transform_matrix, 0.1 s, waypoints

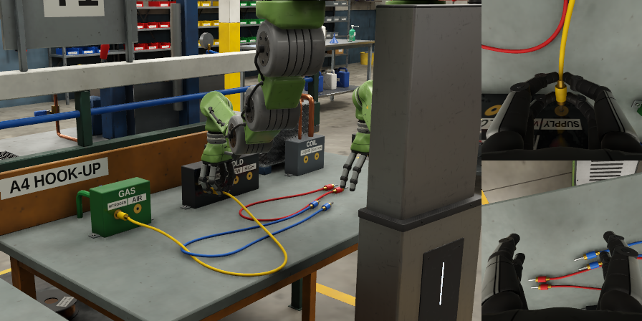R 319 -331 93, 0 0 -100, 0 100 0, 126, tips 18 -74 147, 18 74 147, -18 74 147, -18 -74 147. L 599 2 59, 0 0 -100, -13 99 0, 3, tips 19 7 145, 18 -11 145, -18 -14 145, -18 13 145. Base. Camera -849 1053 609, 76 -60 -25, -62 -79 0
right matrix: -1.000 0.000 -0.002 0.319 0.000 1.000 0.002 -0.331 0.002 0.002 -1.000 0.093; gripper: 0.126; thumb: 0.018 -0.074 0.147; index: 0.018 0.074 0.147; middle: -0.018 0.074 0.147; ring: -0.018 -0.074 0.147
left matrix: -0.992 -0.127 -0.004 0.599 -0.127 0.992 -0.004 0.002 0.005 -0.004 -1.000 0.059; gripper: 0.003; thumb: 0.019 0.007 0.145; index: 0.018 -0.011 0.145; middle: -0.018 -0.014 0.145; ring: -0.018 0.013 0.145
base: 0.000 0.000 0.000

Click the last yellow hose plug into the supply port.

right matrix: -1.000 0.000 -0.001 0.319 0.000 1.000 0.001 -0.330 0.001 0.001 -1.000 0.093
left matrix: -0.992 -0.124 -0.009 0.606 -0.124 0.992 0.000 0.003 0.009 0.001 -1.000 0.060; gripper: 0.000; thumb: 0.019 -0.020 0.128; index: 0.018 0.028 0.119; middle: -0.018 0.026 0.120; ring: -0.018 -0.026 0.120
